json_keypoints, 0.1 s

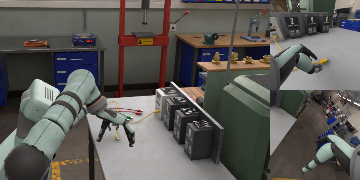R 400 -60 415, 0 0 -100, 100 0 0, 81, tips 13 -10 103, 18 89 104, 3 90 105. L 267 701 46, 19 -65 -73, -96 -29 0, 14, tips 12 -21 104, 13 -58 105, 6 -37 62. Base. Camera 538 -912 914, -9 93 -36, 99 11 4
{"right": {"points": [400.7, -59.6, 535.0, 350.0, -59.8, 415.1, 450.6, -59.7, 414.8], "thumb": [12.6, -10.3, 103.3], "index": [17.8, 89.0, 104.3], "middle": [3.4, 89.6, 105.3]}, "left": {"points": [243.6, 779.6, 133.5, 250.5, 696.4, 45.6, 282.9, 706.1, 45.5], "thumb": [12.3, -21.0, 104.2], "index": [12.9, -57.8, 105.2], "middle": [5.6, -36.9, 62.4]}, "base": [0.0, 0.0, 0.000]}

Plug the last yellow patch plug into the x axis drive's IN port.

{"right": {"points": [400.8, -59.8, 534.9, 350.1, -59.9, 415.1, 450.7, -59.8, 414.7]}, "left": {"points": [262.3, 760.8, 118.0, 272.4, 677.6, 30.4, 304.3, 688.2, 30.5], "thumb": [12.4, -21.0, 104.1], "index": [12.9, -57.9, 105.2], "middle": [5.6, -36.9, 62.5]}, "base": [0.0, -0.1, 0.000]}
